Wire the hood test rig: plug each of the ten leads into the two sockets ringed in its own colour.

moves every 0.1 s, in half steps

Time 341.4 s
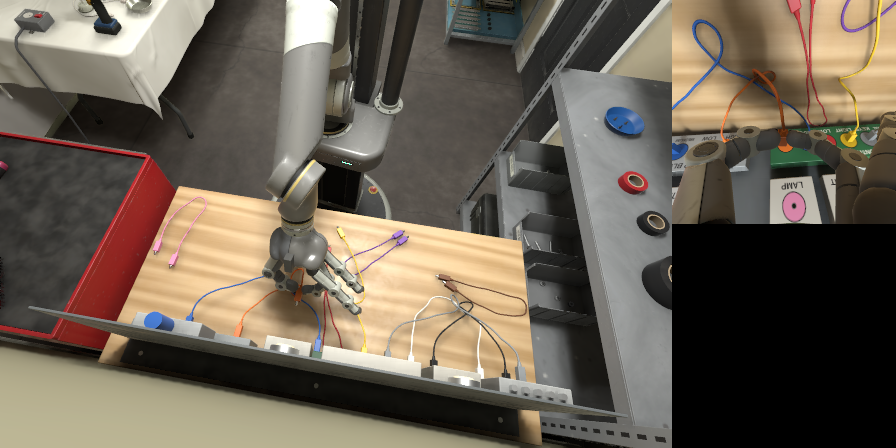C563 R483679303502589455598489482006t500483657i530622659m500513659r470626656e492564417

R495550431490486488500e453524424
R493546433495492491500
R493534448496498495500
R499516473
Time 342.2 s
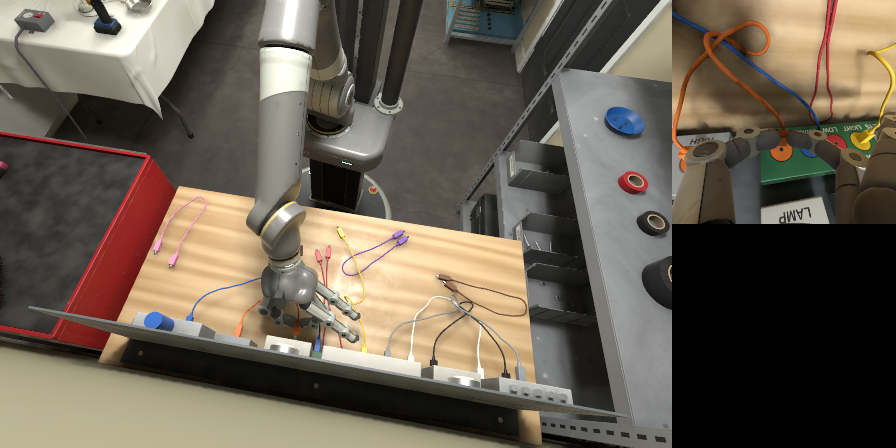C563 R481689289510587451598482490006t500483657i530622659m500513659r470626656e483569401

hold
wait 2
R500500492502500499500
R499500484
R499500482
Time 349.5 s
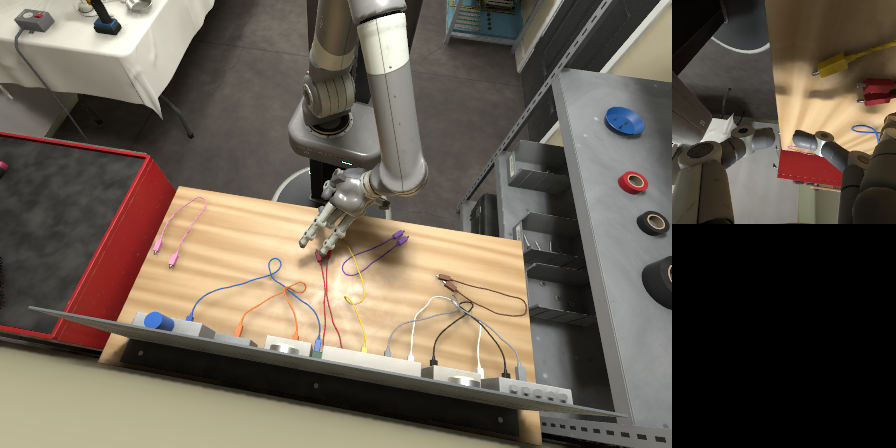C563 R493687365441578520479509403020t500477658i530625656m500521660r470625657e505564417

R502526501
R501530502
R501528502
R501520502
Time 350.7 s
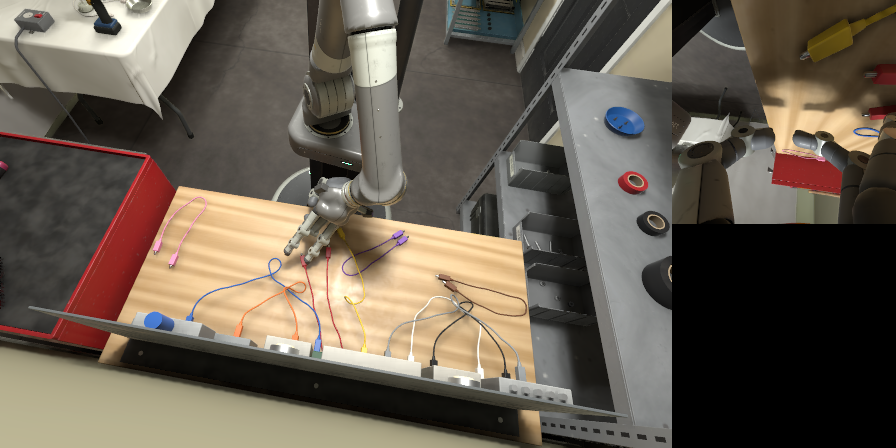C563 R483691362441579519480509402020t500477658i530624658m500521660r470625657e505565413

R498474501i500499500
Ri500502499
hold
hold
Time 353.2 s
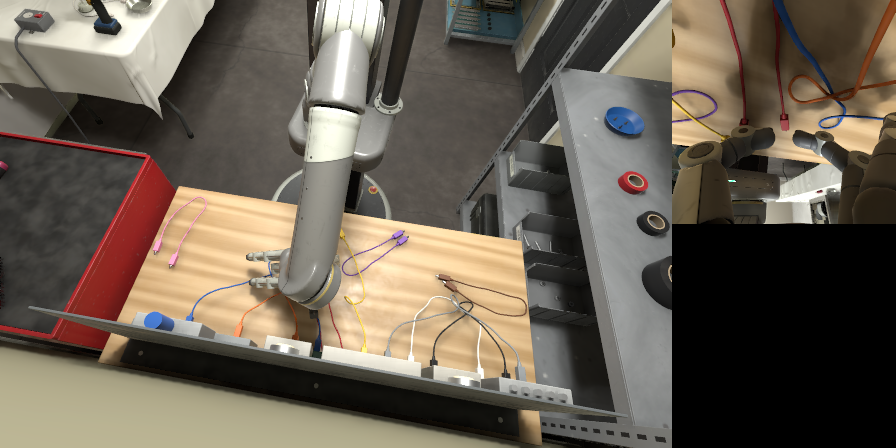C563 R483694327490590543401497484020t500477658i530625657m500521660r470625657e502580380

hold
R499506502502506501500
R497516505505510503500
R495524506507512504500
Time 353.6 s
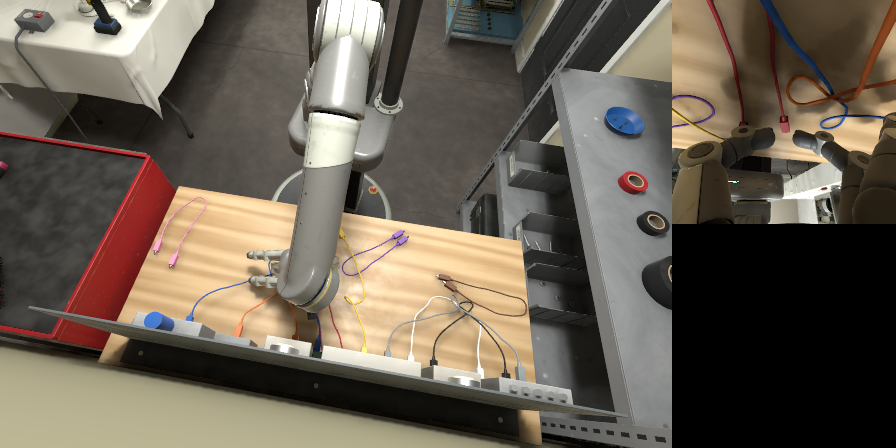C563 R482697327491589545401496489020t500477658i530625657m500521660r470625657e502581379

R495528506507514504500
R497524505505512503500
R497520505502506501500
R499514502
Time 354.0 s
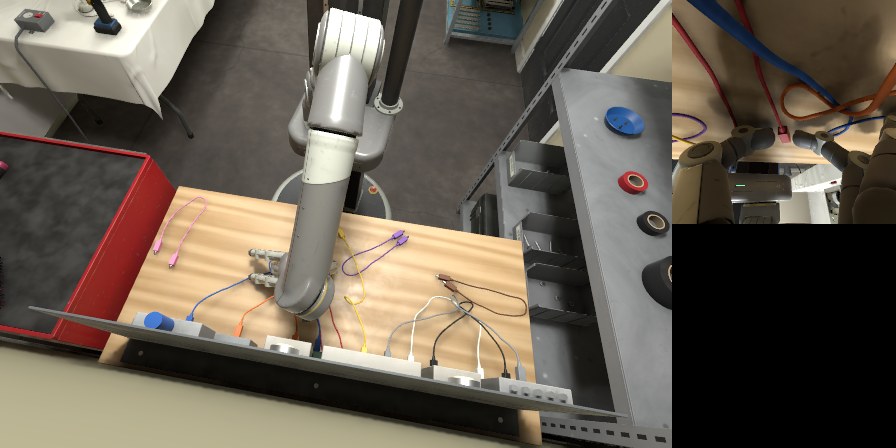C563 R482701329493587549400494496020t500477658i530625657m500521660r470625657e503585374

R499510502
R498506501502500499500
R498504501
hold
Ri500498502
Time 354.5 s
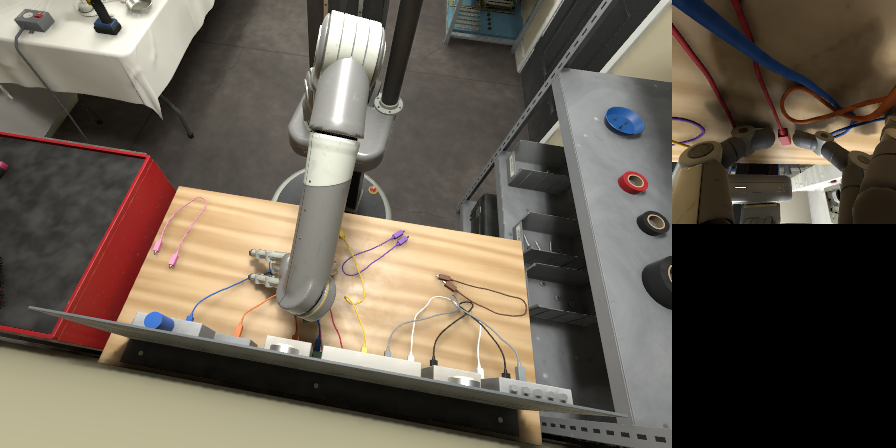C563 R482702329492587549400493496020t500477658i530626656m500521660r470625657e503586374

hold
Ri500497502
hold
hold
Rt500505500i500498502m500496500
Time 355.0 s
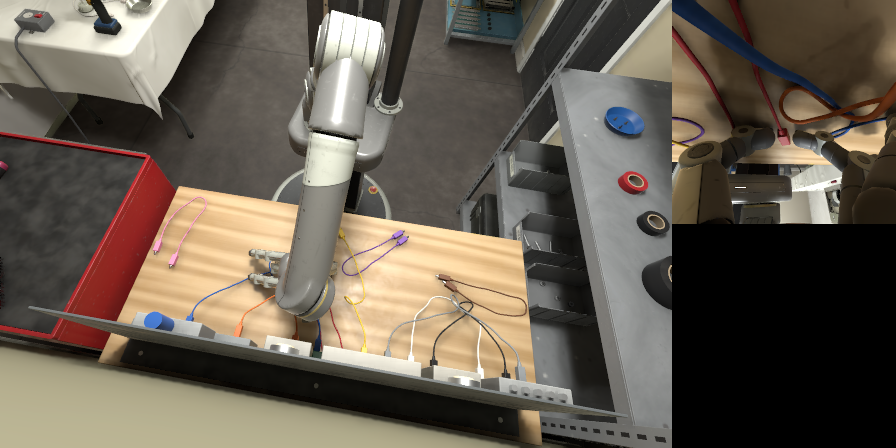C563 R482702329492587549400493496020t500477658i530626655m500521660r470625657e503586374

hold
Ri500498502m500496500
Rt500504500i500498502m500496500
Rm500496500
Rt500499500m500495500
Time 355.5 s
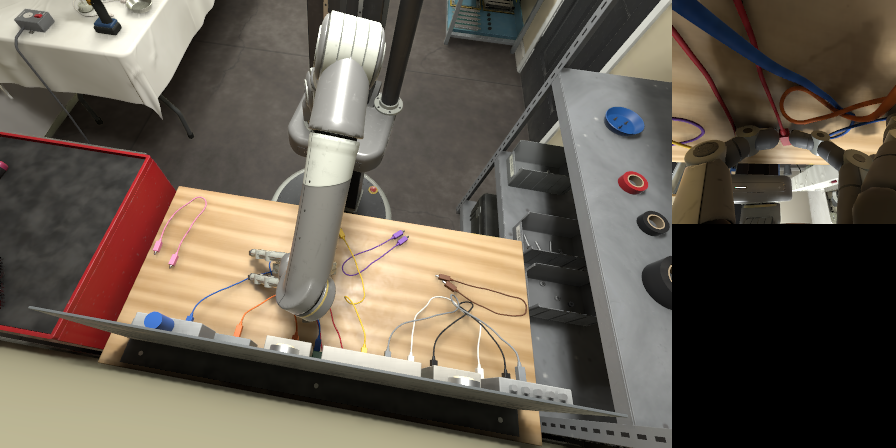C563 R482702329492587549400493496010t500482658i530626655m500516660r470625657e503586374

Rt500506496i500495505m500488493r500497503
Rt500515491i500493506m500475484r500493506
Rt500522486i500493506m500467475r500493506
Ri500492507r500492506
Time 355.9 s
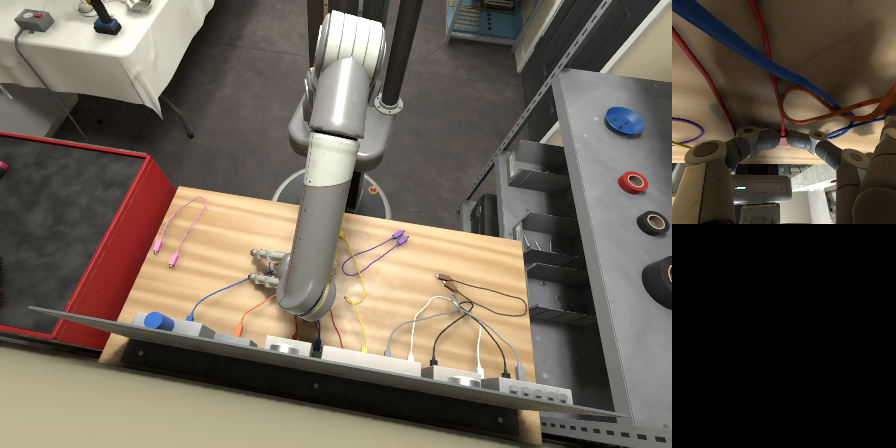C563 R481702328491587549400493496006t500483657i530625656m500513659r470620661e503586374

Rt500521486r500492506
Rt500521486m500467476r500492506
Rr500492505
Rt500522486m500467475r500492505
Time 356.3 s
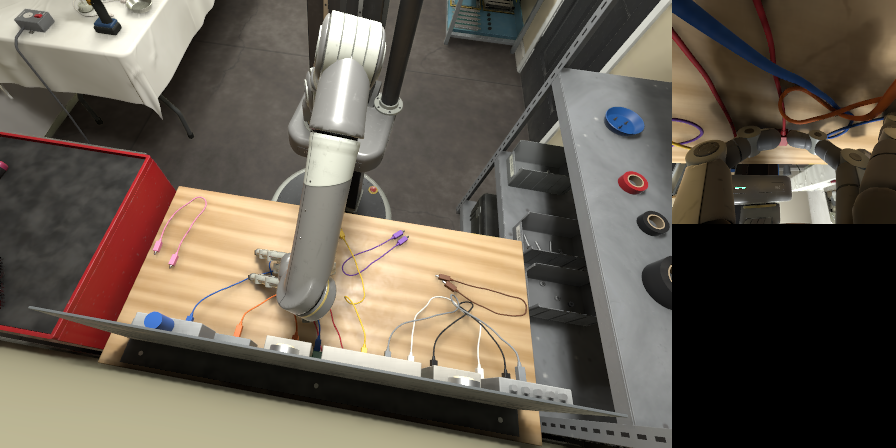C563 R481702328491587549400492496006t500484657i530625657m500513660r470611668e503586374

Rr500492505
Ri500502498r500517487
hold
Rr500518486
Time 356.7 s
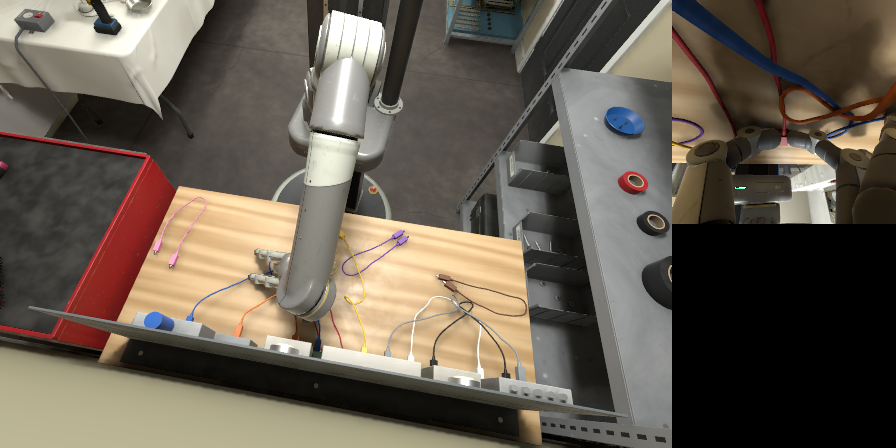C563 R482702329491587549400493496006t500484657i530626656m500514660r470618663e503586374

Rr500509493
hold
R501502502499500498500
hold
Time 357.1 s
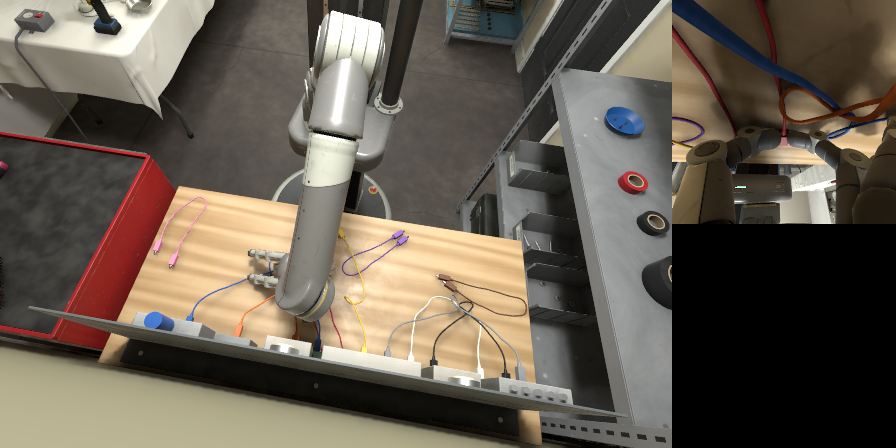C563 R482702329492587549400493496006t500484657i530627655m500514660r470626656e503586374

hold
hold
hold
R497480503499494498500
R493456506497484497500
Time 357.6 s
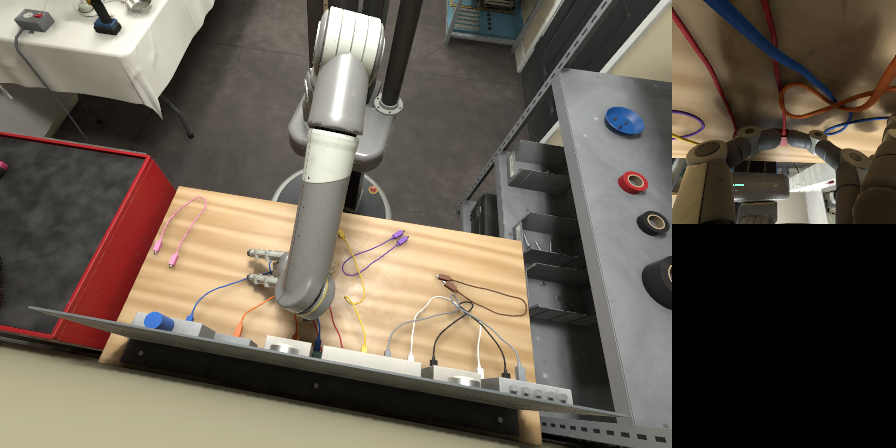C563 R481699329491587549400494492006t500484657i530627655m500513660r470625656e503585375

R486432508494470493500
R478420509493456492500
R473426506493448490500
R470442504495444489500
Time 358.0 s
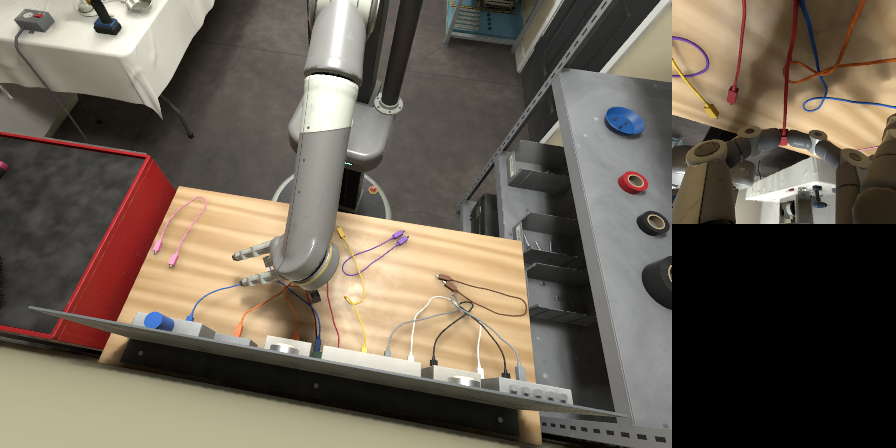C563 R476683330482591538409500459006t500484657i530627655m500513660r470625656e501575388

R469454501497442490500
R468462499497442490500
R470468496497442490500
R468474497498444492500
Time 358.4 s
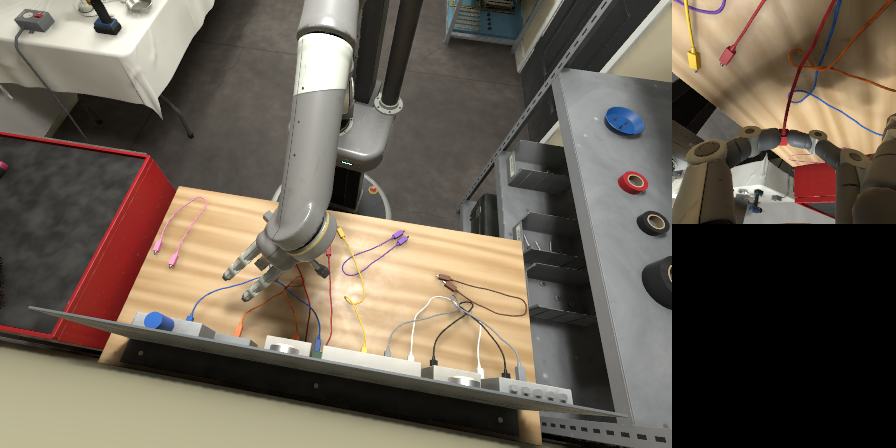C563 R469675330475593526436504423006t500484657i530627655m500513660r470625656e498570399

R467478495498444494500
R471480492500442494500
R470484490500442494500
R469488488498442494500
